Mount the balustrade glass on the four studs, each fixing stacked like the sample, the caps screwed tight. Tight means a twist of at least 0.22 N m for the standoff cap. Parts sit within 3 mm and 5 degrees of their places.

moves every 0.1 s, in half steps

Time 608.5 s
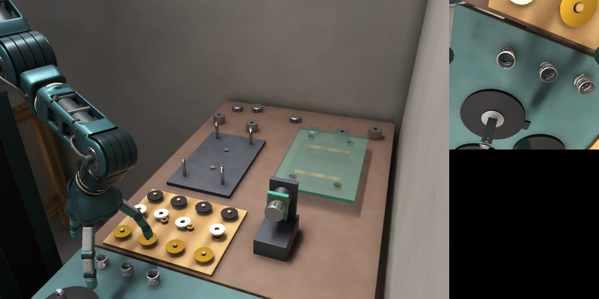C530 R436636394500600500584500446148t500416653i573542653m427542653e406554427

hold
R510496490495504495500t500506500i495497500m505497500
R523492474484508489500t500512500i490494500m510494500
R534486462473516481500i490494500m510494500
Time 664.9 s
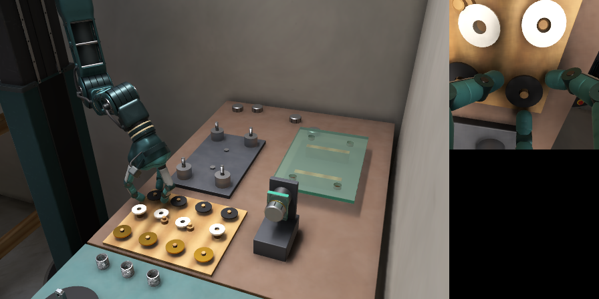C530 R450647452500600500424500565048t500468652i528516652m472516652e405605519

R500504500t500504500i496498500m504498500
Rt500504500i496498500m504498500
Rt500504500i496498500m504498500
Rt500504500i496498500m504498500
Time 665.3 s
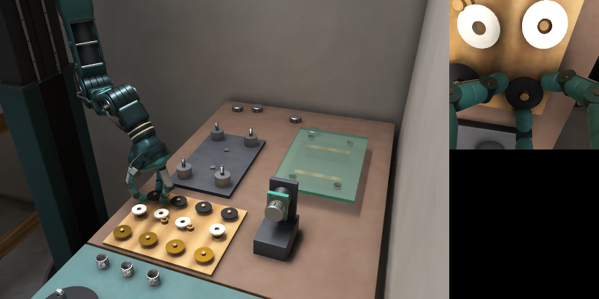C530 R450648452500600500424500565038t500473652i524514652m476514652e404605519

Rt500504500i496498500m504498500
Rt500501500i499499500m501499500
R500496500t500504498i494496497m506496497
R500480500t500510495i486492493m514492493
R505462505500498500500t500517492i479488489m521488489
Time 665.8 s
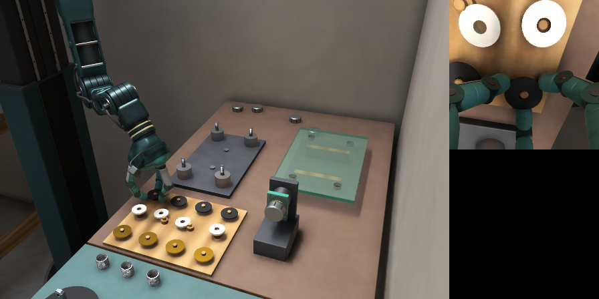C530 R450646452500600500424500565034t500475652i522513652m478513652e405605519

R516452521500490500500
R528450538500484500500
R537448552500478500500
R542450559500474500500i482489491
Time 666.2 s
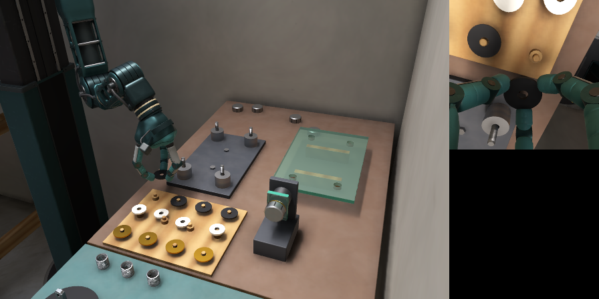C530 R456635460500600499417501556032t500475652i521512651m479512651e406605519

R541456554502474500500
R536462549502476500500
R531470542500480500500
R526480535500486500500
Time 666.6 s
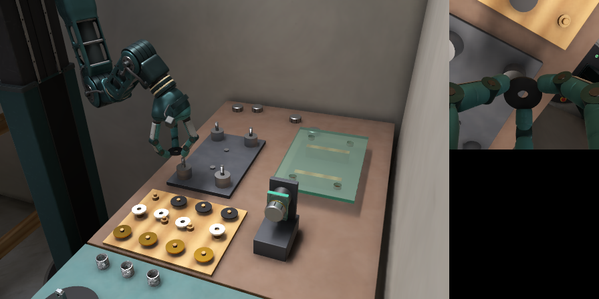C530 R464627471500600499409500541032t500475652i521512651m479512651e410605520

R520490526502490500500
R513496517502492500500
R507500507
R502500502500498498500
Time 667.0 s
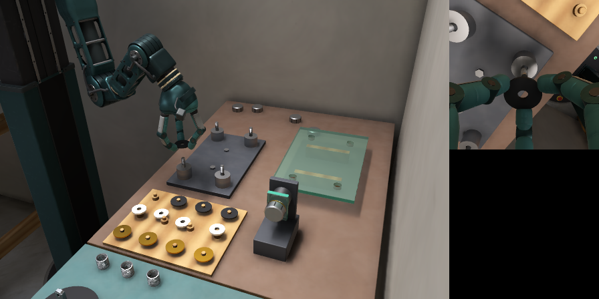C530 R467625475500600499406500535032t500475652i521512651m479512651e411604520

Ri482488490m518488490
Ri482488490m518488490
R500508500i482488490m518488490
R498536500i482488491m518488491
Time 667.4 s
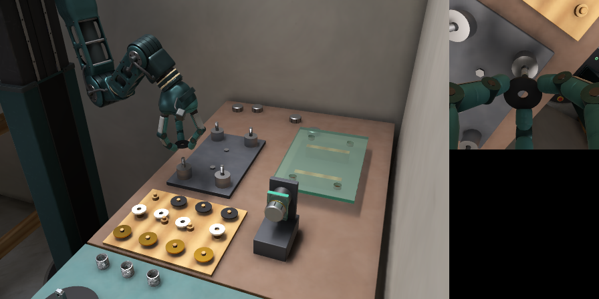C530 R467626475501600499406501535032t500475652i521512651m479512651e411605520

R496556501i483488491m518488491
R496544501i483488491m518488491
R498522500i483488490m518487490
R500512500i483488491m518487490
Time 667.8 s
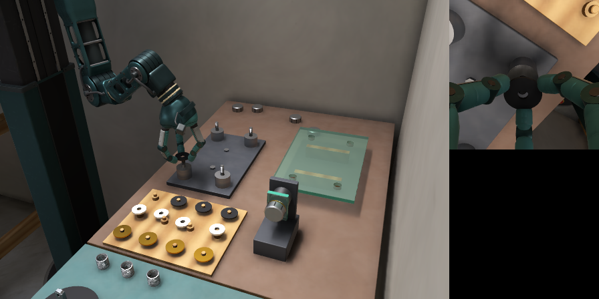C530 R466635475500600500406501535032t500475652i521512651m479512651e407606524

R500510500i483488491m518487490
R500516500t500517492i483488491m518487490
R500524500i483488491m518487490
R500528500i483488491m517487490
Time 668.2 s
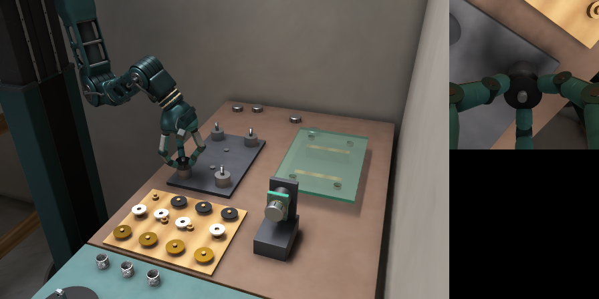C530 R466639475500600500406500535032t500475652i521512651m479512651e406606525

R500524500i483488491m517487490
R500514500i483488491m517487490
Rt500517493i483487491m517487490
Ri483487491m517487490
Ri483487491m517487490
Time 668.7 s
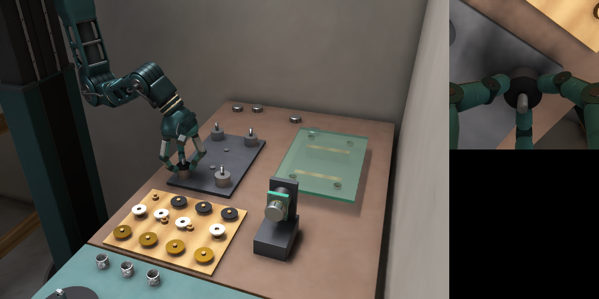C530 R466642475501600499406501535032t500475652i521512651m479512651e405606525

Rt500512495i488491494m512490494
R500504500500498502500t500504499i496497499m504497499
R500504500500496502500t500499500i501500500m499500500
R500502500500494500500t500499500i501501500m499501500
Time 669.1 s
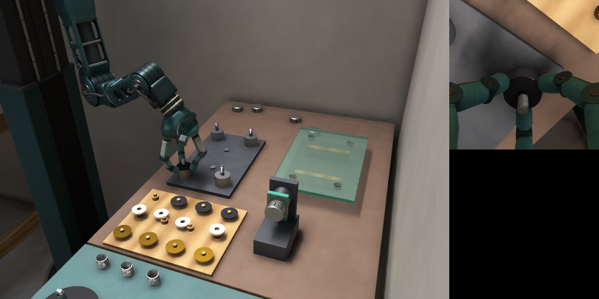C530 R466642475500600499406501533035t500474652i522513652m478513652e405606525

R498498500502494500500t500498500i502501500m499501500
R498482500t500498500i502501500m499501500
R499466496500496500500t500494500i506503500m494503500
R500460478500486500500t500489500i510506500m490506500
